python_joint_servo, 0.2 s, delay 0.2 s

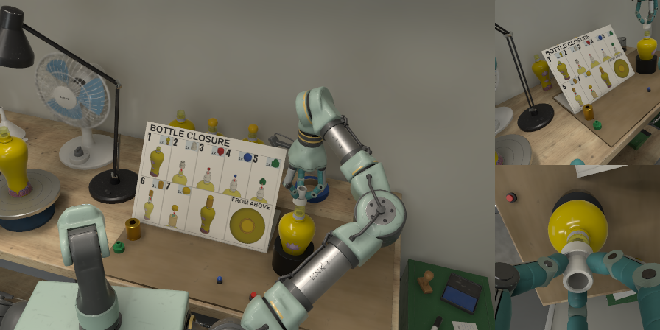R joints 133 51 -107 84 -119 141 -144, 467 -360 275, 0 0 -100, 55 -83 0, 19, tips 0 -18 146, 16 9 147, -15 9 147. L joints 25 58 58 126 -90 106 -100, 295 351 355, 65 -75 -8, -70 -64 32, 142, tips 0 82 147, 71 -41 147, -71 -41 147. Torso joints 319. Base. Camera -450 -228 1016, 81 1 -59, 5 -100 6
right.servo_j([2.316, 0.885, -1.865, 1.462, -2.084, 2.453, -2.522])
right.gripper.move(0.019)
right.move_thumb(0.000, -0.018, 0.146)
right.move_index(0.016, 0.009, 0.147)
right.move_middle(-0.015, 0.009, 0.147)
left.servo_j([0.428, 1.019, 1.018, 2.208, -1.578, 1.846, -1.745])
left.gripper.move(0.142)
left.move_thumb(0.000, 0.082, 0.147)
left.move_index(0.071, -0.041, 0.147)
left.move_middle(-0.071, -0.041, 0.147)
torso.move(0.319)
base.move(0.000, 0.000, 0.000)

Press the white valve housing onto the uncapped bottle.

right.servo_j([2.313, 0.885, -1.867, 1.460, -2.090, 2.449, -2.508])
right.gripper.move(0.004)
right.move_thumb(0.000, -0.009, 0.143)
right.move_index(0.003, 0.002, 0.140)
right.move_middle(-0.002, 0.001, 0.140)
left.servo_j([0.427, 1.018, 1.019, 2.208, -1.578, 1.847, -1.745])
